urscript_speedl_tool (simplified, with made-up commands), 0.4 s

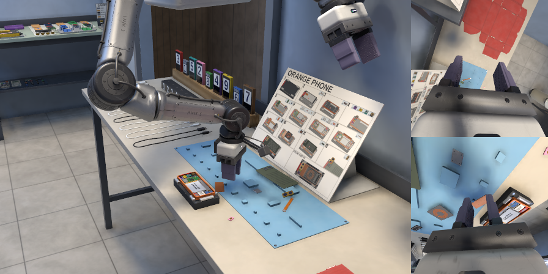R 71 586 1076, 0 100 0, -42 0 -91, 28. L 304 203 844, 37 83 -42, -76 1 -65, 63. Base. Camera 645, 0 41 91, 100 0 0

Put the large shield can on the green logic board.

right: speedl(in_tool([0.142, -0.052, 0.048, -0.01, 0.00, 1.11]), a=5)
right: rq_move(179)
left: speedl(in_tool([0.000, 0.000, 0.000, 0.00, 0.00, 0.00]), a=5)
left: rq_move(84)
set_base([0.000, 0.000, 0.000])
